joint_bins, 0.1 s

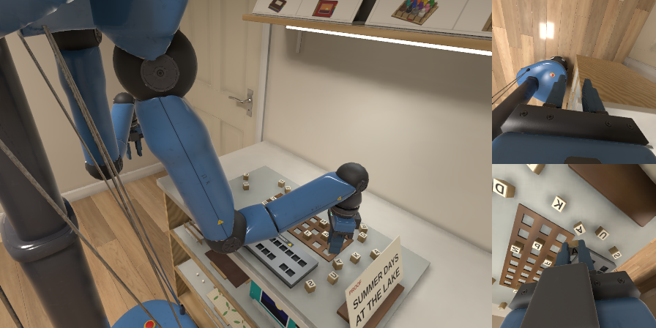R joints 22 11 100 0 -110 26, 468 -370 923, 1 -1 -100, -74 -67 -1, 19. L joints 55 -7 121 0 -113 -145, 249 459 919, 0 0 -100, 100 0 0, 34. Torso joints 751. Base. Camera -104 -613 1502, 59 63 -51, 75 -66 4

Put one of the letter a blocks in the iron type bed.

129 114 145 128 125 91 0 128 128 128 128 128 128 92 128 128 128 128
